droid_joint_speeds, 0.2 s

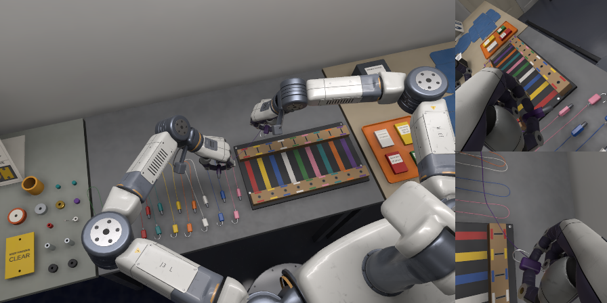R joints 93 31 -98 98 79 -65 24, 552 -66 968, -14 -23 -96, 70 67 -26, 4, tips 18 33 106, 18 60 108, 6 44 66, -10 42 58, -21 41 53. L joints 94 43 -103 90 134 -70 -77, 488 133 973, -10 -3 -99, 39 92 -7, 2, tips 18 -34 106, 19 -57 108, 6 -45 67, -10 -42 59, -21 -40 53. Torso joints 706. Base. Camera 87 291 1936, 41 -19 -89, -41 -91 0

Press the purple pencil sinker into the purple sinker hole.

[0.08, 0.19, -0.10, 0.28, -0.27, -0.14, 0.25, 0.99, 0.000, 0.000, 0.000, 0.000, 0.000, 0.000, 0.000, 0.000, 0.000, 0.000, 0.000, 0.000, 0.000, 0.000, 0.000, 0.01, 0.08, 0.03, 0.51, -0.22, 0.45, 0.22, 1.00, 0.000, 0.000, 0.000, 0.000, 0.000, 0.000, 0.000, 0.000, 0.000, 0.000, 0.000, 0.000, 0.000, 0.000, 0.000, 0.000, 0.000, 0.000, 0.00]
